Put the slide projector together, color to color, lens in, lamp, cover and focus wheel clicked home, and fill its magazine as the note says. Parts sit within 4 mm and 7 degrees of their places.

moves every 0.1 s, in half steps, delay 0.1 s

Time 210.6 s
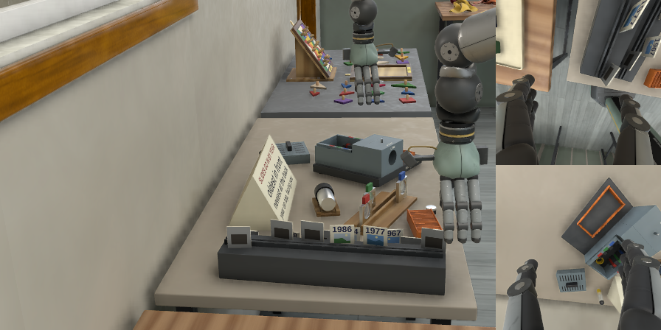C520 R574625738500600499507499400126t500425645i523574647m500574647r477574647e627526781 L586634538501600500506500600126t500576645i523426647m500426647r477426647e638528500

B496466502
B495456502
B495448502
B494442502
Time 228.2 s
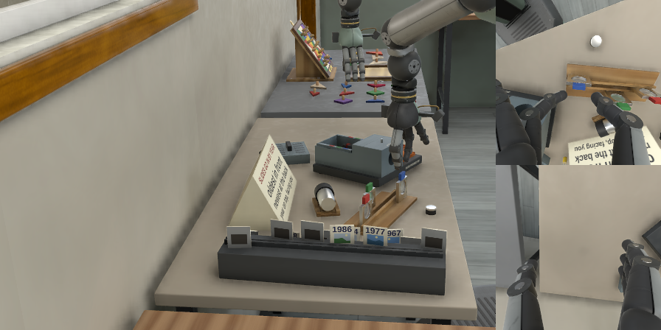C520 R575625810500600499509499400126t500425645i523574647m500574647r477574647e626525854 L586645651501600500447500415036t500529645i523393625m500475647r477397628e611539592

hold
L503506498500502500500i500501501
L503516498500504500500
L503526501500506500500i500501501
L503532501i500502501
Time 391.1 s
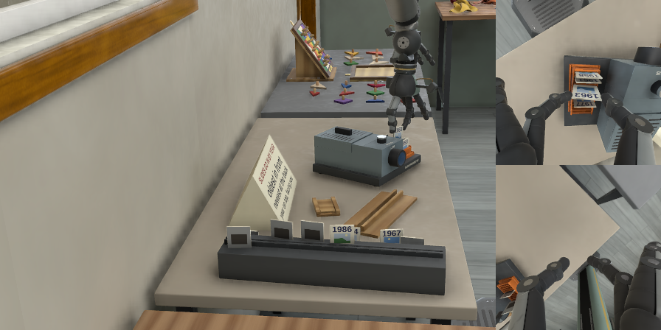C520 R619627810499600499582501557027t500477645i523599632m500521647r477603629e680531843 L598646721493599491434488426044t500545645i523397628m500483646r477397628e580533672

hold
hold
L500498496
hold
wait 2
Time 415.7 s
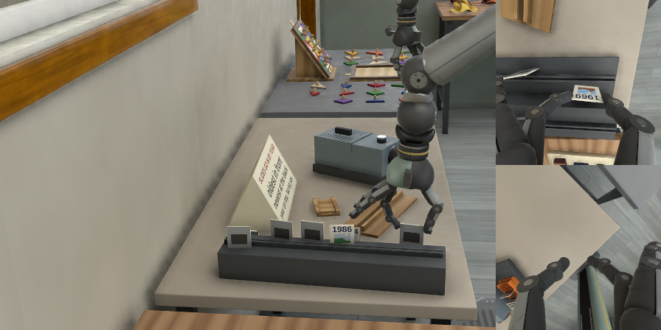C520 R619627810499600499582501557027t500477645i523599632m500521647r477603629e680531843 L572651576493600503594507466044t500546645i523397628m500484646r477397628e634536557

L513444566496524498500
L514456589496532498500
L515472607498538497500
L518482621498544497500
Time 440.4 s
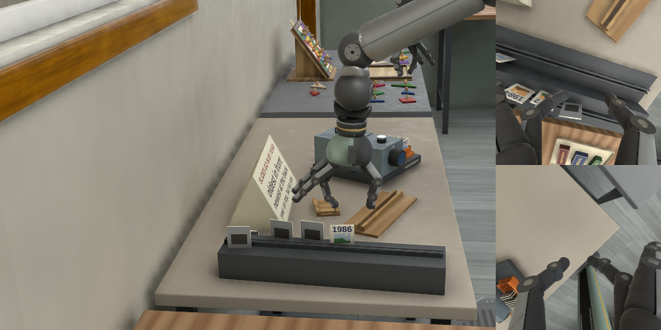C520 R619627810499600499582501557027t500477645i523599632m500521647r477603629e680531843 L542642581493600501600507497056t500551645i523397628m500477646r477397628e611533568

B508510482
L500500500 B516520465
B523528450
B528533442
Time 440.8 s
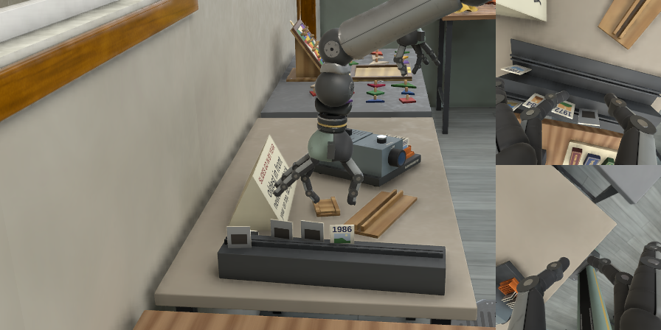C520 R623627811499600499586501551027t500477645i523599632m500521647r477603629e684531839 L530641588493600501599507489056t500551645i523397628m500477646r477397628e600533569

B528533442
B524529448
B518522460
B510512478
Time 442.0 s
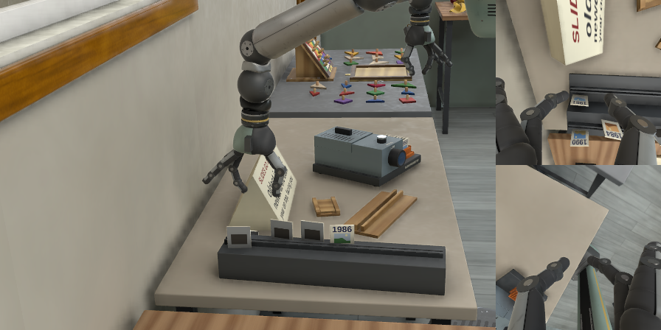C520 R629627808499600500594501534027t500477645i523599632m500521647r477603629e697531824 L495642607494600502595507471056t500551645i523397628m500477646r477397628e558533577

hold
hold
L494508485
L485520465
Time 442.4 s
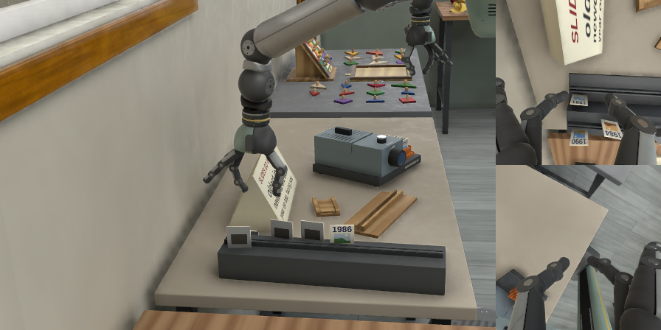C520 R629627808499600500594501534027t500477645i523599632m500521647r477603629e697531824 L495642607494600503595507470056t500551645i523397628m500477646r477397628e558533577

L475534440
L468544428
L474536443
L488520470
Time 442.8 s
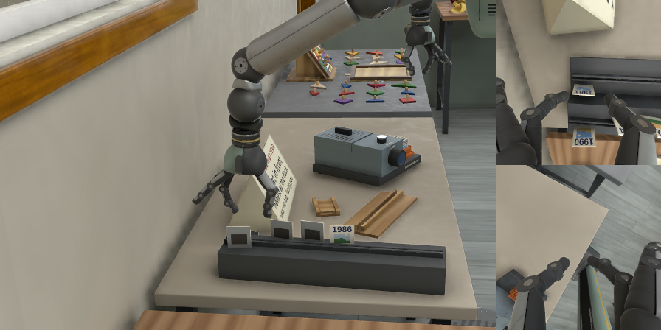C520 R629627808499600500594501534027t500477645i523599632m500521647r477603629e697531824 L489650594494600503595506471056t500551645i523397628m500477646r477397628e556537580

L496508489
L502500496
hold
hold
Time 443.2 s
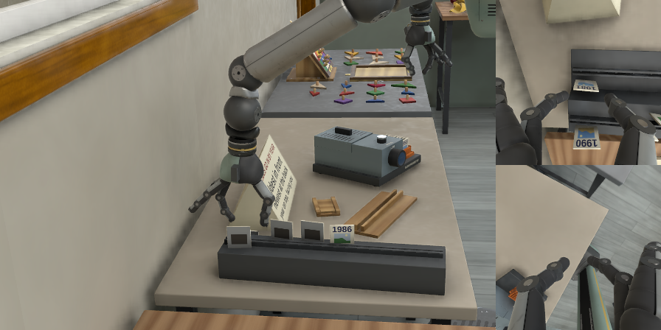C520 R629627808499600500594501534027t500477645i523599632m500521647r477603629e697531824 L488652592494600503595507471056t500551645i523397628m500477646r477397628e555539581

L500506500500498500500
L499514498
L499524498
L502532499
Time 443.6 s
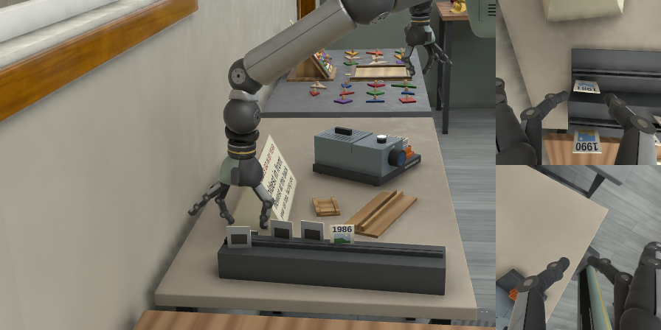C520 R629627808499600500594501534027t500477645i523599632m500521647r477603629e697531824 L487654592494600503596507471056t500551645i523397628m500477646r477397628e554540582

L502526499
L503514501
hold
hold
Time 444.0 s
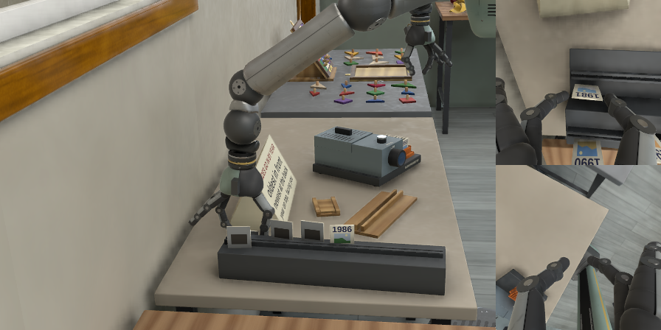C520 R629627808499600500594501534027t500477645i523599632m500521647r477603629e697531824 L487659591494600502596506471056t500551645i523397628m500477646r477397628e553543585

hold
hold
hold
L501498502
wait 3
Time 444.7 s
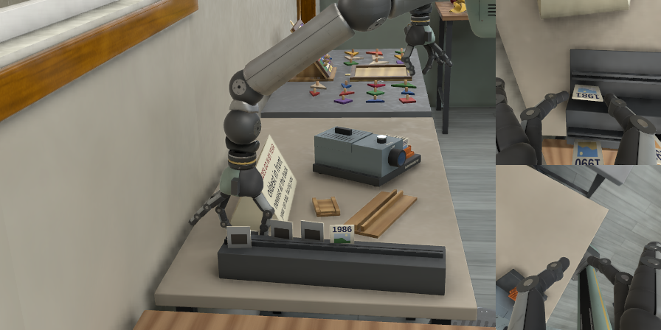C520 R629627808499600500594501534027t500477645i523599632m500521647r477603629e697531824 L487659592494600503596507471056t500551645i523397628m500477646r477397628e553543585

Lt500495500m500505500
Lm500507499
Lm500507499
Lm500507499
Lm500507499
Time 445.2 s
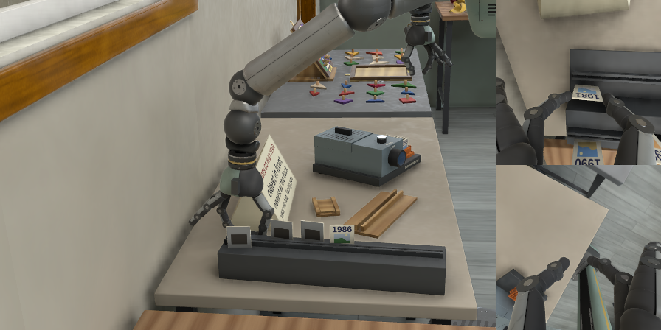C520 R629627808499600500594501534027t500477645i523599632m500521647r477603629e697531824 L487659592494600503596507471046t500547645i523397628m500483646r477397628e553543585

Lt500497500m500507498
hold
Lt500495499
L503498501t500494499
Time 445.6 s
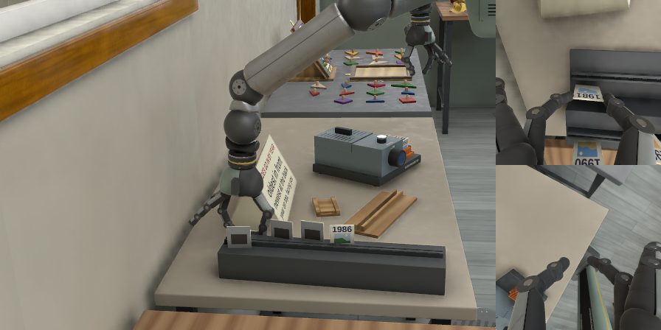C520 R629627808499600500594501534027t500477645i523599632m500521647r477603629e697531824 L487659592494600503596507471044t500547645i523397628m500485646r477397628e553543585

Lt500492499
hold
hold
L502492499
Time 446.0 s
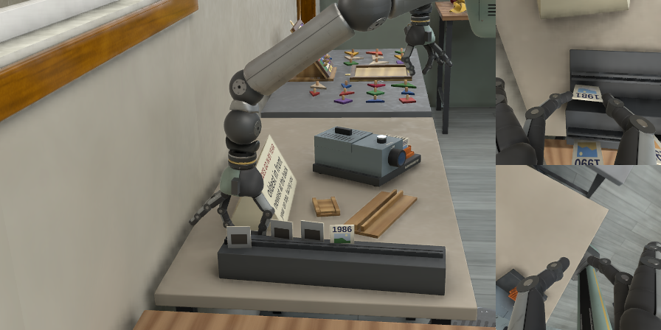C520 R629627808499600500594501534027t500477645i523599632m500521647r477603629e697531824 L487659592494600503596507471044t500546644i523397628m500484646r477397628e553543585

L502482499
L503460501
L504438500e508464482
L504416502e510454478
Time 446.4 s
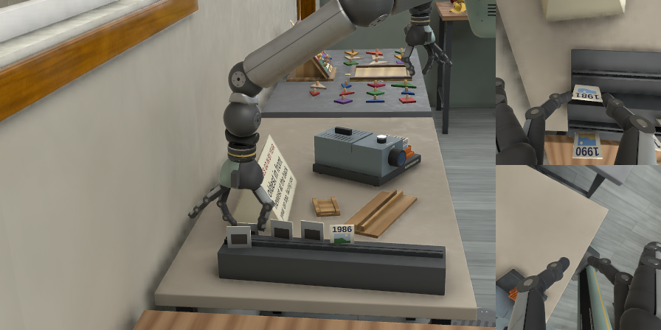C520 R629627808499600500594501534027t500477645i523599632m500521647r477603629e697531824 L487653592494600503596507471044t500545644i523397628m500484646r477397628e554541583

L509406508500502500500
L520408523499510498500
L533426541499516498500
L547450565497524499500
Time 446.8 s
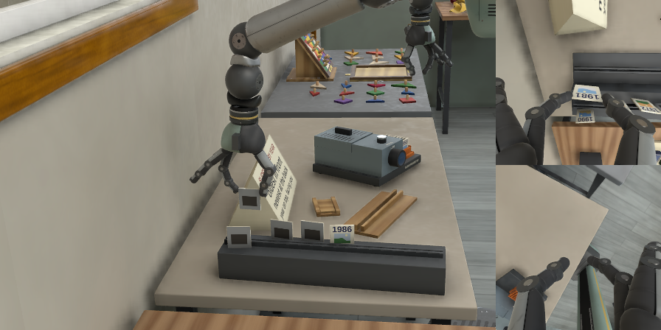C520 R629627808499600500594501534027t500477645i523599632m500521647r477603629e697531824 L490634596494600503594507467044t500545644i523397628m500484646r477397628e559532576

L558472582496534498500
L567486593497540495500
L574494601497542495500e489490513
L575498602498542497500e483488519
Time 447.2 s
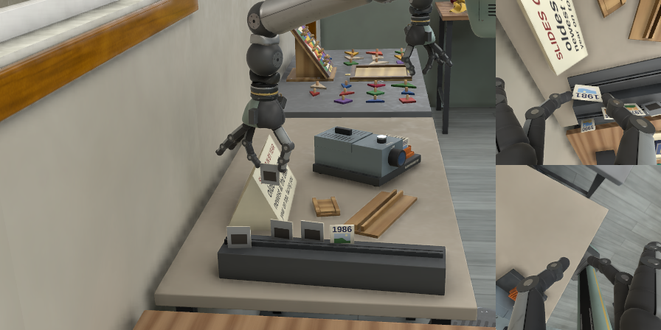C520 R629627808499600500594501534027t500477645i523599632m500521647r477603629e697531824 L503629614496600502582504443044t500545644i523397628m500484646r477397628e561529573

L575496602498542497500e474490531
L575496602498542497500e470492536
L575498602498542497500e464494546
L575498602498542497500e459496558
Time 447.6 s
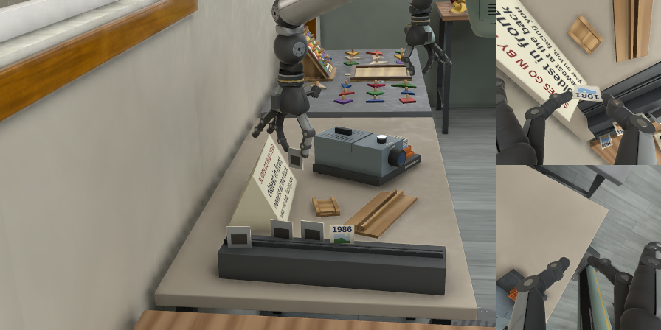C520 R629627808499600500594501534027t500477645i523599632m500521647r477603629e697531824 L520629637498600500559501419044t500545644i523397628m500484646r477397628e557527578

L575496602498542497500e455492567
L574498601498542497500e454492584
L574498601498540497500e455494595
L575496600496540498500e458496600
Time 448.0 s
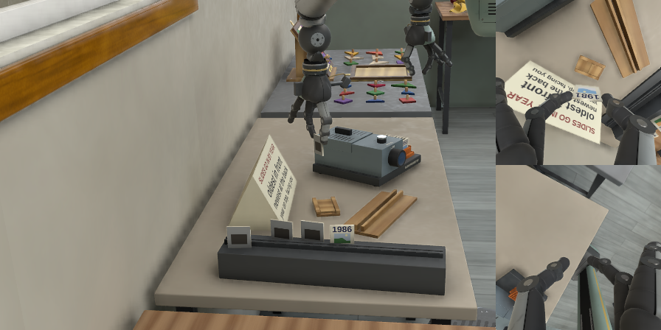C520 R629627808499600500594501534027t500477645i523599632m500521647r477603629e697530824 L536628659500600498530498405044t500545644i523397628m500484646r477397628e547525593

L576496601497542499500e463498613
L575498602497542499500e470498625
L575496602497542499500e479498629
L574496601498542501500e491496634
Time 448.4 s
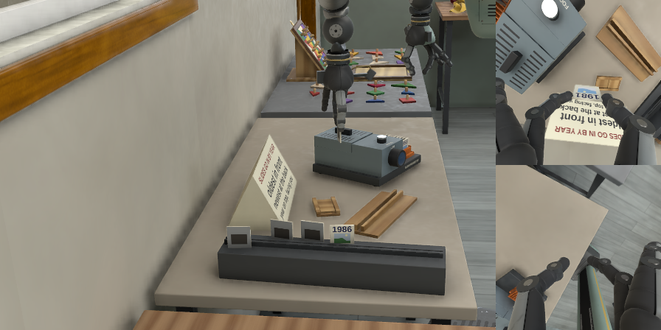C520 R629627808499600499594501534027t500477645i523599632m500521647r477603629e697531824 L552628682499600494499494400044t500545644i523397628m500484646r477397628e539524618

L575498600497542502500e504480645
L575496602496544500500e518476649
L575498600496544500500e532488641
L574498601498542501500e537502626
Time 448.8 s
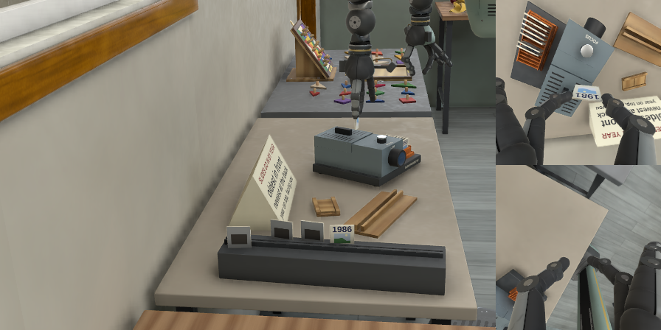C520 R629627808499600499594501534027t500477645i523599632m500521647r477603629e697531824 L568627704496600492466491406044t500545644i523397628m500484646r477397628e540521650

L571500596498540501500e545520615
L564514583497536499500
L555534568497530499500
L537548548500520500500
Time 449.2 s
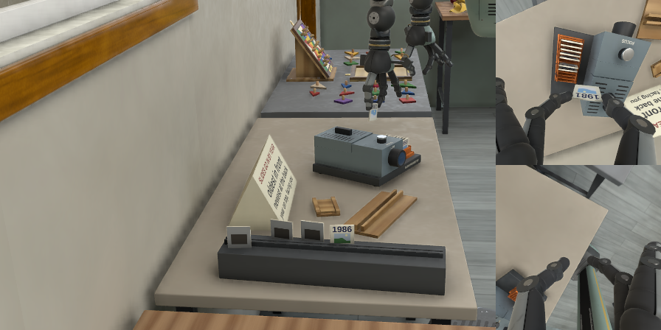C520 R630627808499600499594501534027t500477645i523599632m500521647r477603629e697531824 L582630724493599490441488420044t500545644i523397628m500484646r477397628e549524676

L525560532500514500500
L510560513
L504552502503502501500
L501534497
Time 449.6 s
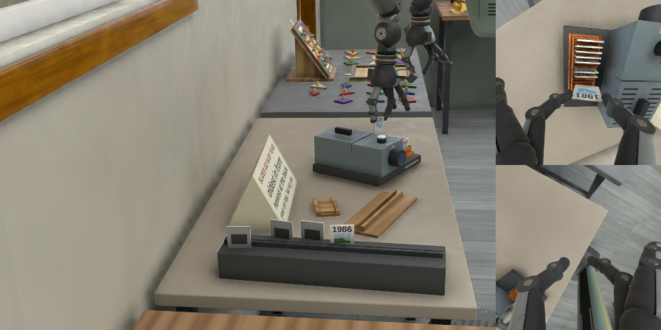C520 R629627808499600499594501534027t500477645i523599632m500521647r477603629e697531824 L586643731492599490434487426044t500545644i523397628m500484646r477397628e556533687

L501516497
hold
hold
hold
hold
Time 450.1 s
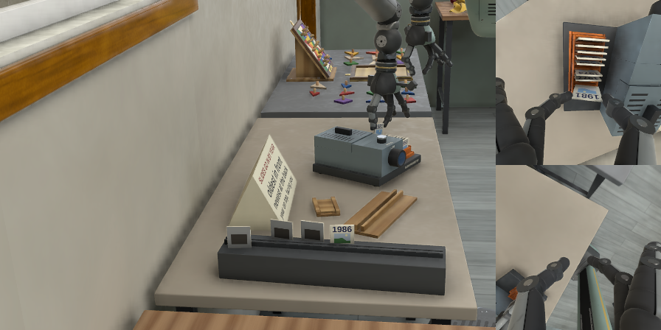C520 R629627808499600499594501534027t500477645i523599632m500521647r477603629e697531824 L586646731492599491434488426044t500545644i523397628m500484646r477397628e557536687

hold
L499498494
hold
hold
hold
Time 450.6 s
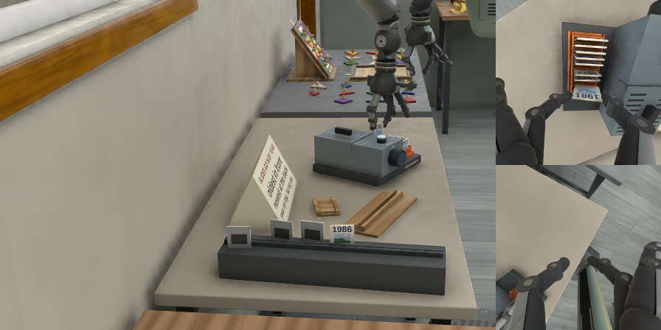C520 R629627808499600499594501534027t500477645i523599632m500521647r477603629e697531824 L586646731492599491434488426044t500545644i523397628m500484646r477397628e556536687

L507500492502500499500
L509504488503500498500
L506508490
L503512494
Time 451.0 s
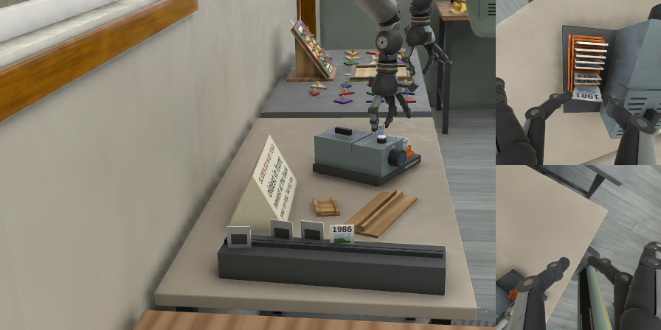C520 R629627808499600499594501534027t500477645i523599632m500521647r477603629e697531824 L587647729493599492434489426044t500545644i523397628m500484646r477397628e556537686

L502510499
L503508501502500499500
L500506496508500493500e488504484
L496510489514500488500
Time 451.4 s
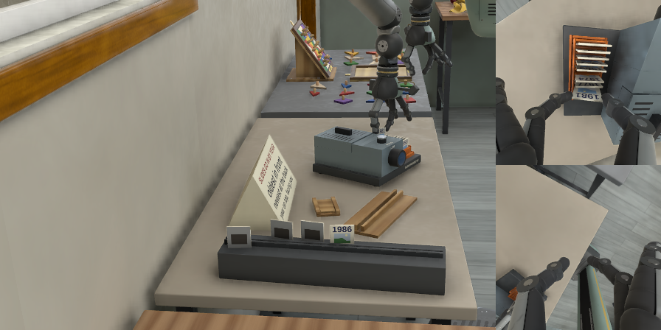C520 R629627808499600499594501534027t500477645i523599632m500521647r477603629e697531824 L587650730494600494434491426044t500545644i523397628m500484646r477397628e556539685

L493514488515500487500
L493518488514500488500
L495516491509500492500
L498514497507500496500
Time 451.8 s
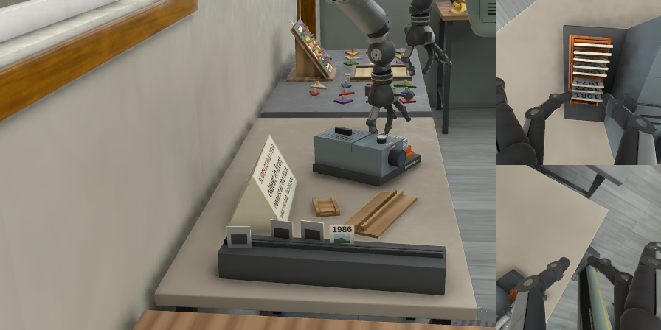C520 R629627808499600499594501534027t500477645i523599632m500521647r477603629e696530824 L586653728503600504434505425044t500545644i523397628m500483646r477397628e549541675

L501508497
hold
hold
Lt500510500m500495500
Lt500514499
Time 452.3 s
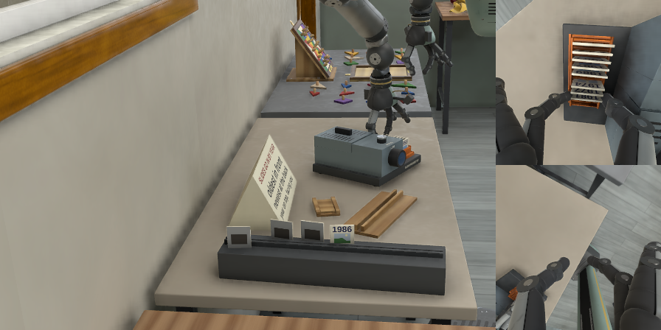C520 R629627808499600499594501534027t500477645i523599632m500521647r477603629e697530824 L586654728504600506434507426044t500544644i523397628m500483646r477397628e548542673

Lt500514498m500496499
Lt500509499m500496500
Lt500508499m500498500
Lt500505500m500500501
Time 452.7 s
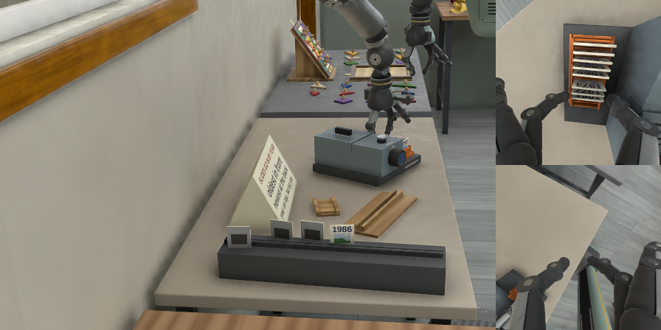C520 R629627808499600499594501534027t500477645i523599632m500521647r477603629e697530824 L586655728505600506434507426059t500555644i523397628m500478646r477397628e548543673

Lt500502500
Lt500499500m500501500
Lt500496500
Lt500494500
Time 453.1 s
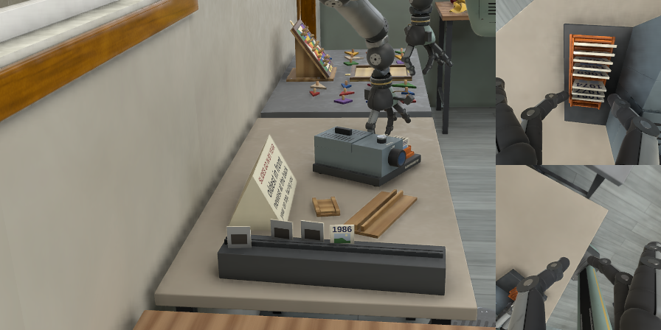C520 R629627808499600499594501534027t500477645i523599632m500521647r477603629e697530824 L586655728505600506434507426061t500556644i523397628m500478646r477397628e548543673

Lt500494500
hold
Lt500499500
L501494497t500503500
